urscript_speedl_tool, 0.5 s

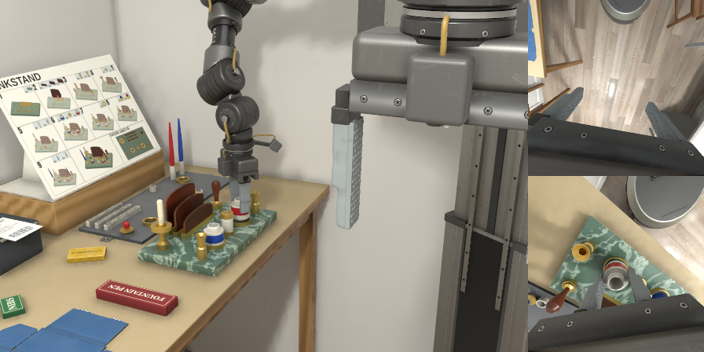R -62 529 1274, 0 100 0, 43 0 -90, 41. L 110 164 358, 0 100 0, 89 1 -45, 110. Base. Camera 1398, 0 34 94, 100 1 0

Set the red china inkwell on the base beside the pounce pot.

speedl(in_tool([0.000, -0.001, 0.020, 0.00, 0.00, 0.00]), a=5) # right
rq_move(180) # right
speedl(in_tool([0.000, 0.000, 0.000, 0.00, 0.00, 0.00]), a=5) # left
rq_move(0) # left
set_base([0.000, 0.000, 0.000])
